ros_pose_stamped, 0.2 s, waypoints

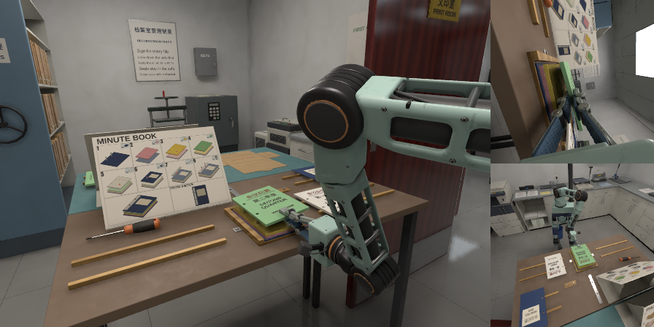R 628 190 60, 95 32 2, -5 9 99, 7. Base. Camera -51 425 411, 95 -17 -27, -19 -98 -3
pose: {position: {x: 0.6285, y: 0.1896, z: 0.0604}, orientation: {x: 0.379, y: 0.590, z: 0.556, w: 0.447}}
gripper: {position: 0.0072}
base: {forward: 0.0000, left: 0.0000, turn_left: 0.000}

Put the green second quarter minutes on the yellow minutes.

pose: {position: {x: 0.6302, y: 0.1888, z: 0.0584}, orientation: {x: 0.379, y: 0.591, z: 0.553, w: 0.449}}
gripper: {position: 0.0000}
base: {forward: 0.0002, left: 0.0000, turn_left: 0.000}
